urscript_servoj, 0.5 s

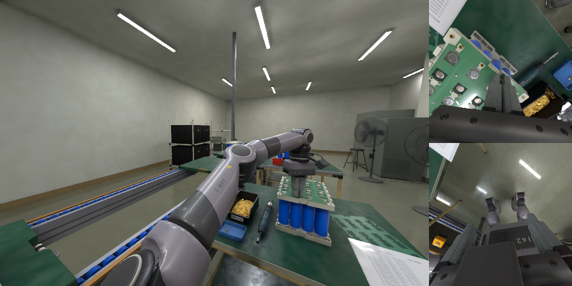R joints 159 -10 -127 53 -11 106 -130, 341 20 359, 0 0 -100, 0 -100 0, 94. L joints -59 140 55 36 -65 101 -112, 537 488 165, 0 0 -100, -97 24 0, 6. Torso joints 240. Camera 86 88 407, 30 95 -11, 95 -30 0
servoj([2.7819, -0.1682, -2.2080, 0.9317, -0.1985, 1.8542, -2.2685]) # right
rq_move(0) # right
servoj([-1.0327, 2.4463, 0.9599, 0.6346, -1.1376, 1.7582, -1.9616]) # left
rq_move(238) # left
set_torso([0.240])

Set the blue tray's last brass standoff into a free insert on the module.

servoj([-1.0146, 2.4484, 0.9538, 0.6271, -1.1373, 1.7788, -1.9757]) # left
rq_move(212) # left
